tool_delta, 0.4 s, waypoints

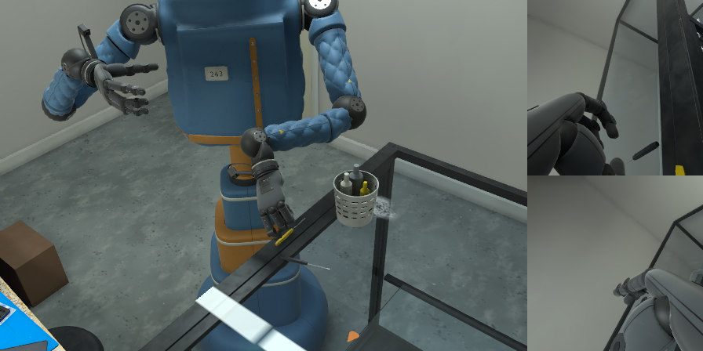R -285 509 1058, 100 2 -7, -7 10 -99, 96, tips 17 -13 122, 29 106 124, 6 107 125, -18 107 121. L -4 853 940, 45 87 -21, 10 19 98, 13, tips 17 -26 108, 26 -67 109, 6 -44 75, -13 -40 67. Camera 1934, -4 59 81, 100 6 0

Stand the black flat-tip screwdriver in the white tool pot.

R500500500500500500500 L529488504508478515501t500501501i500500501m500500500r500500500
